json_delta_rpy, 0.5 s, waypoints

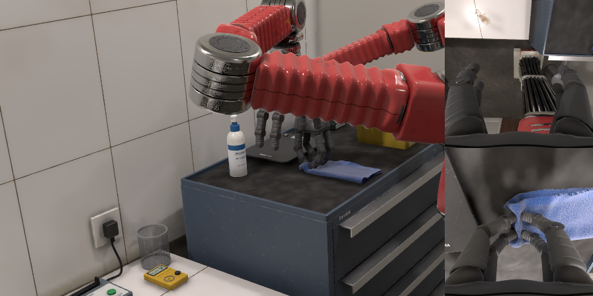R 587 -201 18, -6 1 -100, -100 8 6, 3, tips 18 -8 147, 18 10 146, -18 10 146, -18 -9 146. L 397 165 234, 0 0 -100, 0 -100 0, 126, tips 18 74 147, 18 -74 147, -18 -74 147, -18 74 147. Camera -348 1178 629, 64 -70 -32, -75 -65 -8

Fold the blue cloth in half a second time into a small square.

{"right": {"position": {"x": -23.1, "y": -1.4, "z": 42.1}, "rotation": {"roll": -1.8, "pitch": -16.3, "yaw": 1.2}, "grip": 0.00, "thumb": {"thumb_x": 0.0, "thumb_y": 25.7, "thumb_z": -15.4}, "index": {"index_x": 0.0, "index_y": -33.9, "index_z": -21.7}, "middle": {"middle_x": 0.0, "middle_y": -34.7, "middle_z": -21.8}, "ring": {"ring_x": 0.0, "ring_y": 34.6, "ring_z": -21.7}}, "left": {"position": {"x": 0.6, "y": -0.2, "z": -0.2}}}
